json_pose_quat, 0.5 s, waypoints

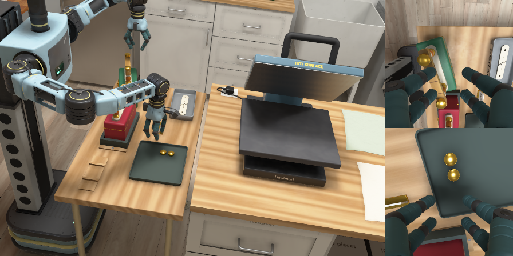R 524 -122 98, -1 0 -100, -20 -98 0, 37, tips 18 -27 131, 19 26 131, -19 26 131, -19 -27 131. L 361 267 261, 0 0 -100, 100 -1 0, 35, tips 18 26 131, 19 -25 131, -19 -25 131, -19 25 131. Base. Camera 736 -1334 1090, -4 79 -61, 99 12 9
{"right": {"position": [0.524, -0.122, 0.098], "rotation": [0.001, -0.995, 0.099, 0.004], "gripper": 0.037, "thumb": [0.018, -0.027, 0.131], "index": [0.019, 0.026, 0.131], "middle": [-0.019, 0.026, 0.131], "ring": [-0.019, -0.027, 0.131]}, "left": {"position": [0.361, 0.267, 0.261], "rotation": [0.000, -0.710, -0.704, -0.001], "gripper": 0.035, "thumb": [0.018, 0.026, 0.131], "index": [0.019, -0.025, 0.131], "middle": [-0.019, -0.025, 0.131], "ring": [-0.019, 0.025, 0.131]}, "base": [0.000, 0.000, 0.000]}

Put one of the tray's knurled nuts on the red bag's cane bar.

{"right": {"position": [0.544, -0.140, 0.056], "rotation": [-0.001, -1.000, -0.004, -0.001], "index": [0.019, 0.026, 0.132], "middle": [-0.019, 0.027, 0.132], "ring": [-0.019, -0.026, 0.132]}, "left": {"thumb": [0.018, 0.025, 0.131]}}
